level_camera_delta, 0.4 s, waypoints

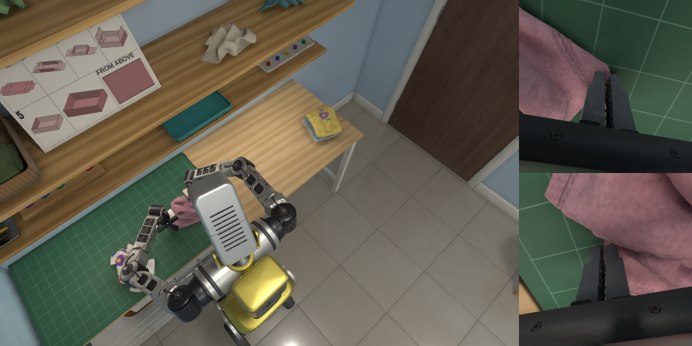R -360 1529 739, -4 100 -3, -76 -5 -65, 4. L -477 1527 582, 4 100 4, -76 5 -64, 4. Base. Camera 2303, -2 86 50, 100 3 0

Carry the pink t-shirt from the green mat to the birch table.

R571363469497508527501 L541364475525491493501 B500500500
